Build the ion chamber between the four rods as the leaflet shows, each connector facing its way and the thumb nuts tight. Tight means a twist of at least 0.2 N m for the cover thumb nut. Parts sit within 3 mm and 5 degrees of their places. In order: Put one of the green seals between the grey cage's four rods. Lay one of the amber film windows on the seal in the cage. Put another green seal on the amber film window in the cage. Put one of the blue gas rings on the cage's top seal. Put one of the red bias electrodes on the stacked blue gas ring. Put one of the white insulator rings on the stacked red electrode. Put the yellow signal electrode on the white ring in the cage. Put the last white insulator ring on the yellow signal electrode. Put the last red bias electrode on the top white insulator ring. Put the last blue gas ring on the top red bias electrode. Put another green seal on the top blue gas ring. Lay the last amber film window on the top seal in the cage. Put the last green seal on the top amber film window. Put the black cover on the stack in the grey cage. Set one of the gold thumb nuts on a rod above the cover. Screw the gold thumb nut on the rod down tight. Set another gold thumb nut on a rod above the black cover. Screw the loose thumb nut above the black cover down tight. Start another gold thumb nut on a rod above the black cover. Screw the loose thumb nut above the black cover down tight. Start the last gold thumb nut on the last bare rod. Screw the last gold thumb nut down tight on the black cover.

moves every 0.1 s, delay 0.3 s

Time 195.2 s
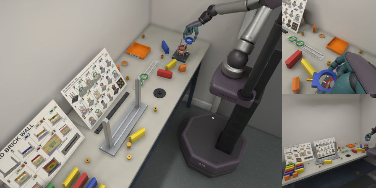C550 R581767596489591459403500525032t515515624i515578625m507545562r489542556l478542551e677679567

R467522434500475500500
R468525435500476500500
R469529436500476501500
R469531438500476501500
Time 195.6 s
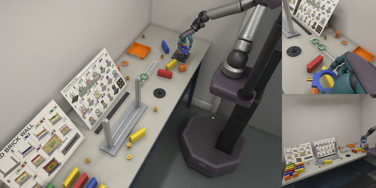C550 R570771576501591458400500499032t515515624i515578625m507545562r489542556l478542551e670680574

R470535438500476501500
R470538440500476500500
R472541443500476500500
R475543449500477500500
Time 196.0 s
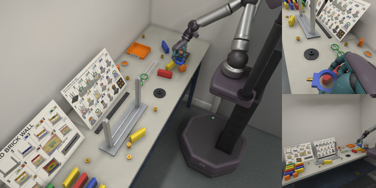C550 R561780557511591459404500473032t515515624i515578625m507545562r489542556l478542551e656685585

R480544457500479501500
R486542468500483501500
R492536479500486501500
R496524489
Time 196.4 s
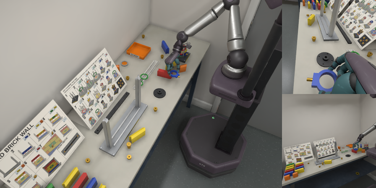C550 R552793540522590463414500449032t515515624i515578625m507545562r489542556l478542551e634694594

R499513495501495500500
hold
hold
Rt501530493r500501500
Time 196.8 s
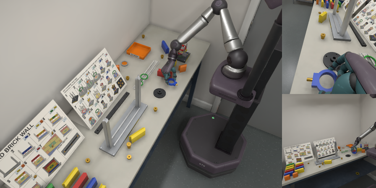C550 R549804534526590466422499437032t515515624i515578625m507545562r489542556l478542551e620705598

hold
hold
hold
R501499500
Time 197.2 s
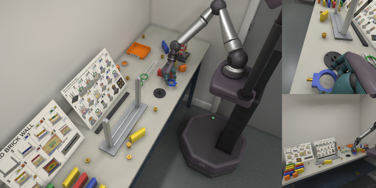C550 R549805533527591467423500436032t514515624i515578625m507545562r490543556l478542551e618705598

R501499501
hold
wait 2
R502508499
R502517499
